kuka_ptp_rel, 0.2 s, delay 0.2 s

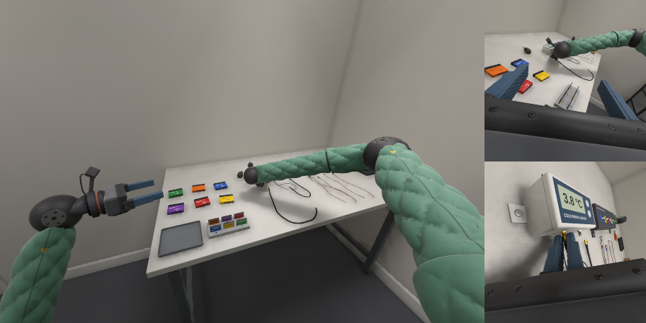R joints 100 40 -120 95 -146 90 44, 941 -378 36, 57 -70 -43, 4 -50 86, 7. L joints 22 25 0 133 -99 67 -9, 644 150 227, 44 -90 -8, -88 -45 14, 110. Torso joints 529. Camera 153 -22 522, 89 -21 -41, -23 -97 0

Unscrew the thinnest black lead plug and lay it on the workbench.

R: PTP_REL {A1 -0.25, A2 0.56, A3 1.03, A4 -0.12, A5 1.11, A6 -1.30, A7 0.01}
R: GRIP(18.3)
L: PTP_REL {A1 0.02, A2 -0.02, A3 -0.05, A4 -0.07, A5 -0.01, A6 -0.01, A7 -0.03}
